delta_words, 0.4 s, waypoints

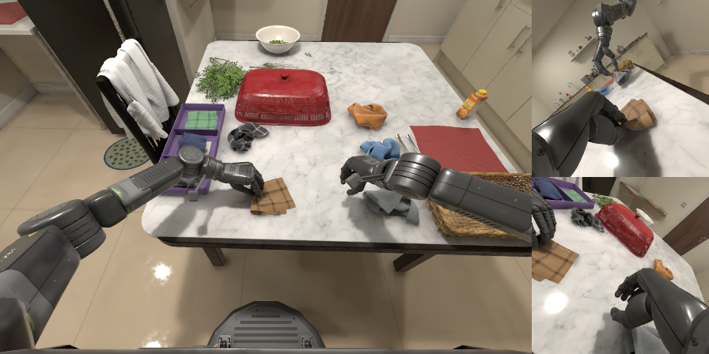R 228 537 369, -7 100 4, -17 -5 98, 20, tips 15 29 124, 21 64 125, 4 65 125, -13 66 122, -28 68 110. L -28 614 395, 47 88 -2, -88 47 3, 0, tips 15 -37 125, 22 -52 126, 2 -49 127, -13 -47 121, -28 -49 110. Base. Head 0 52. Camera 642, 0 80 60, 100 0 0

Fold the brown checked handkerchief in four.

R left 53 down 17 near 1 tipaway 4 cw 3 tipleft 6 close 4t500503499i500496499m500498500r500499500l500497500 L right 0 tipleft 1t504464482i497519491m504512493r500500500l500499500 B501500500 E499499
